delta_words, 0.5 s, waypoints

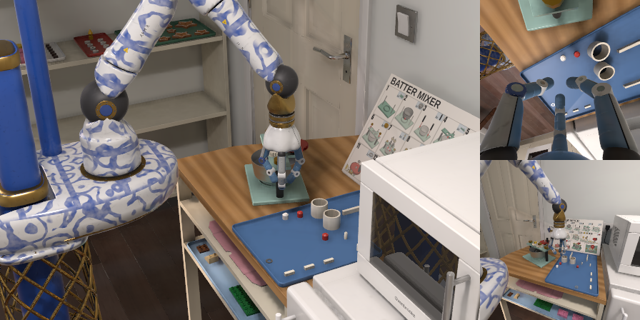R 67 825 1509, -1 100 1, 83 2 -56, 25, tips 0 -20 146, 18 10 146, -18 11 146. Base. Camera 1753, -2 45 89, 100 4 0

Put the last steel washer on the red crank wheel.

R left 25 down 51 near 104 tipnear 1 cw 2 tipright 1 close 13t500506498i491495497m507495497 B500500500
